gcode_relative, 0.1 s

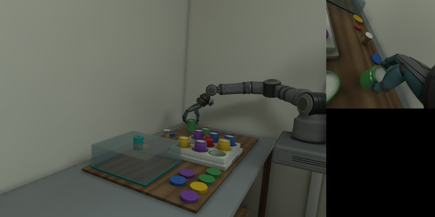R 643 -23 92, 0 0 -100, 87 50 0, 47, tips 12 8 105, 18 67 105, 3 68 106. Base. Camera 61 1247 420, 51 -84 -18, -85 -53 4

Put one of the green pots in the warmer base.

G91 G1 X-9.1 Y17.7 Z10.4 A0.0 B0.0 C0.0 S32.3
